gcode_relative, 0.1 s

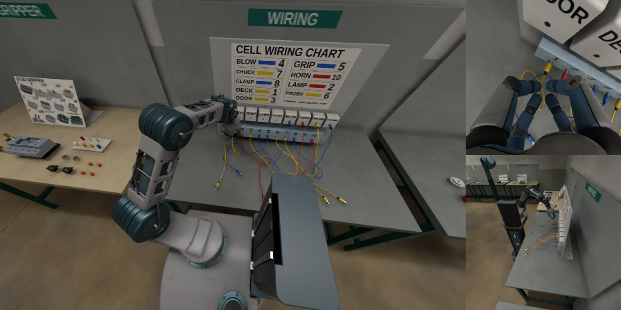R 30 -534 138, -3 -40 -91, -96 28 -10, 16, tips 0 -17 158, 19 0 158, 0 17 157, -17 0 157. Base. Head -83 52. Camera -51 88 736, 7 -62 -78, -99 -12 0

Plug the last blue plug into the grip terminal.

G91 G1 X0.1 Y6.5 Z4.3 A3.4 B2.1 C7.4 S10.4
M100 (thumb) 0.0 0.5 -1.0
M100 (index) 0.5 0.0 -2.0
M100 (middle) 0.0 -1.1 -2.1
M100 (ring) 1.1 0.0 -2.1
